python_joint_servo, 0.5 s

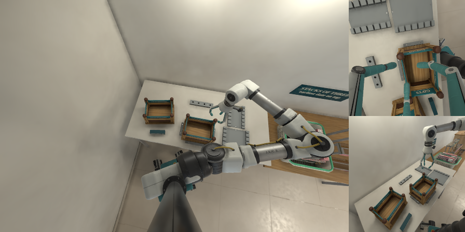R joints 59 111 -59 126 -79 84 89, 262 -428 275, 0 3 -100, -32 95 3, 58, tips 0 -36 200, 30 17 200, -31 18 199. Torso joints 453. Base. Camera 30 -31 1133, 36 -12 -92, -34 -94 -1
arm.servo_j([1.021, 1.940, -1.027, 2.203, -1.379, 1.467, 1.548])
arm.gripper.move(0.058)
arm.move_thumb(0.000, -0.036, 0.200)
arm.move_index(0.030, 0.017, 0.200)
arm.move_middle(-0.031, 0.018, 0.199)
torso.move(0.453)
base.move(0.000, 0.000, 0.000)

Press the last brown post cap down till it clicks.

finish()
